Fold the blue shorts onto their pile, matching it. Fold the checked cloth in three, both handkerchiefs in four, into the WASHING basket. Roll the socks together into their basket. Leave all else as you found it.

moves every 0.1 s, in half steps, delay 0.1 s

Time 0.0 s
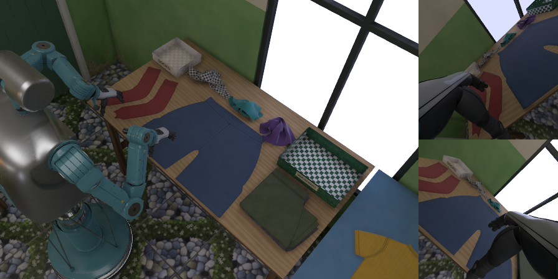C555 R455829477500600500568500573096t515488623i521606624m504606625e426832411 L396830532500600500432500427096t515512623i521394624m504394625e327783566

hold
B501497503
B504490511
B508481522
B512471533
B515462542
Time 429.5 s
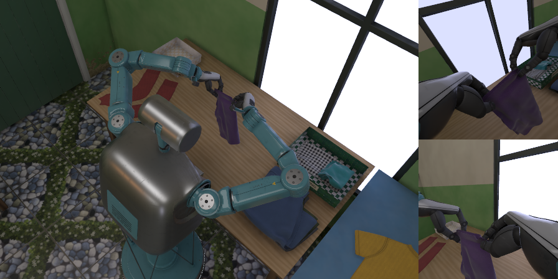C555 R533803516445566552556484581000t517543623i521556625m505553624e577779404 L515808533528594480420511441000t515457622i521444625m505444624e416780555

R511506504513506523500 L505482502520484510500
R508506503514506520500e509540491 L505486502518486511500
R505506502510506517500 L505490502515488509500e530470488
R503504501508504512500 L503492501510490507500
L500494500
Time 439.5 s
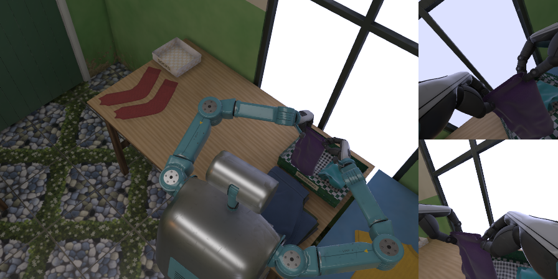C555 R625814470445552565568482572000t517543623i521556625m505552624e643792349 L607814488523597502429518432000t514457622i521444625m505444624e506779484

R512536512502502495500 L509534511506500493500e500514504
R516538515503502492500 L514536516507500492500
R519536518503502492500 L515538519509500491500
R521534521503500492500 L519538522507500492500
R522534525503500492500 L522534523507500492500
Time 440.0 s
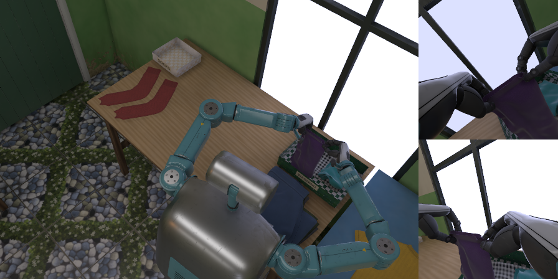C555 R629824474449554567567477571000t517543623i521556625m505552624e643800354 L611824492529595509430527434000t514457622i521444625m505444624e507786485

R525534526503502492500 L524532524509500491500
R528532527505502491500 L525532526508500490500
R527530525504502489500 L523532527508500490500
R525532526504502489500 L523534527509500491500
R525532526504502489500 L523534527509500491500
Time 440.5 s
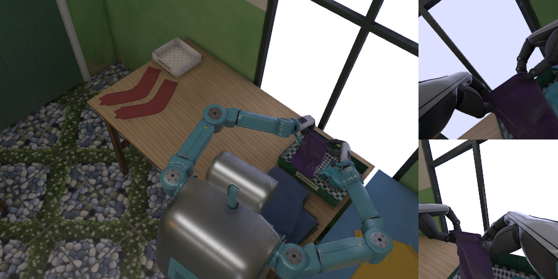C555 R635832481453556568565470569000t517543623i521556625m505552624e642804359 L617832499536592515432537436000t514457622i521444625m505444624e510792484

R525532526504502489500 L524534524508500490500e515528493
R525532526506504489500 L522532525510500489500e515528493
R524532524506504489500 L522532525510500489500
R523530522504502489500 L522530525508500490500
R521526521505502491500 L519528522508500490500
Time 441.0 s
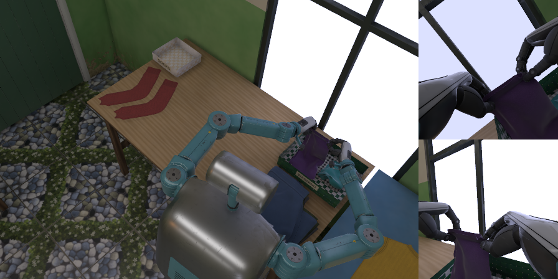C555 R642842488461557572563460567000t517543623i521556625m505552624e638814368 L624842506544587523436549440000t514457622i521444625m505444624e515802482

R517522518505502491500 L516522517507500492500
R515516513 L513516514505500496500
R508508507501502497500 L506508508503500497500
hold
hold
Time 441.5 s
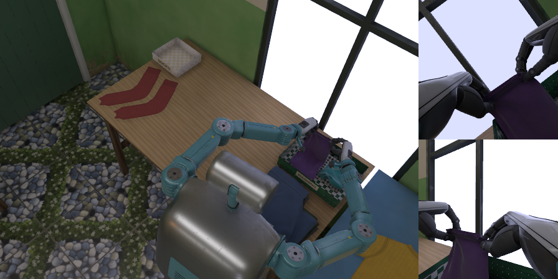C555 R646846492464558574561455565000t517543623i521556625m505552624e636818372 L628846510549583527439554442000t514457622i521444625m505444624e517807480

hold
hold
R506500504503500497500 L504500505503498497500
R511500510506502493500 L509502511506498495500
R516502517506502489500 L516504517507500492500
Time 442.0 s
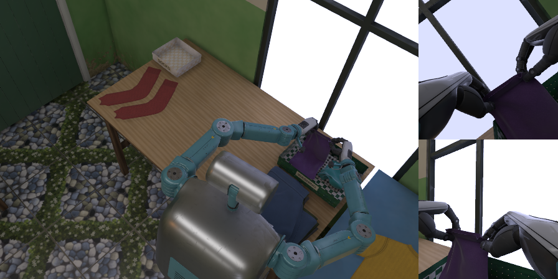C555 R647846493466557575561452564000t517543623i521556625m505552624e635819373 L629846511550581529441557443000t514457622i521444625m505444624e518808479

R521504521507504486500 L519504522510500489500
R522504525508504483500 L522506525511500486500
R522506525510504482500 L523506527513500485500
R524504524510506482500 L524506524513500485500
R523504522509506485500 L522506523514500487500
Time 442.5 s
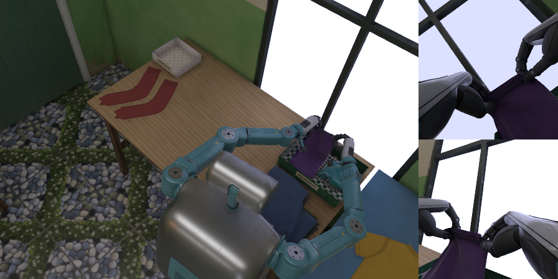C555 R653847500477555580555439558000t517543623i521556625m505552624e630824381 L635847518559572537448569450000t514457622i521444625m505444624e524816472

R519504518508504488500 L517504518510500489500
R513502514507502490500 L510504513507500492500
R508502507 L505502506
hold
hold
